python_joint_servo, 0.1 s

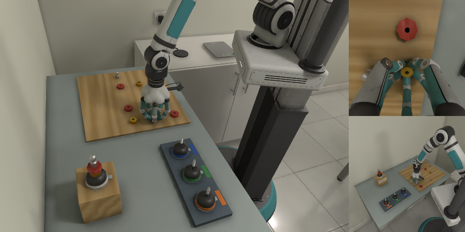R joints -28 41 114 0 25 -31, 471 225 25, 0 0 -100, 51 86 0, 23, tips 0 -20 147, 19 -6 147, 11 15 147, -12 16 147, -18 -6 147. Torso joints 777. Base. Camera 410 991 668, -2 -77 -64, -100 -5 8
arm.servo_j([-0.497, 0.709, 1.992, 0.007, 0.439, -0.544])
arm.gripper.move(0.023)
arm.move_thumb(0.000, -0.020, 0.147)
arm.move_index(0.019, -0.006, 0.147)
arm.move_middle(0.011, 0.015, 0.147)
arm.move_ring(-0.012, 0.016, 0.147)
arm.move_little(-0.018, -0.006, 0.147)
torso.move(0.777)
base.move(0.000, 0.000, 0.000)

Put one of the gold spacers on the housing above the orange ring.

arm.servo_j([-0.497, 0.704, 1.994, 0.007, 0.444, -0.544])
arm.gripper.move(0.007)
arm.move_thumb(0.000, -0.010, 0.142)
arm.move_index(0.006, -0.001, 0.141)
arm.move_middle(0.003, 0.004, 0.140)
arm.move_ring(-0.004, 0.005, 0.140)
arm.move_little(-0.007, -0.003, 0.141)
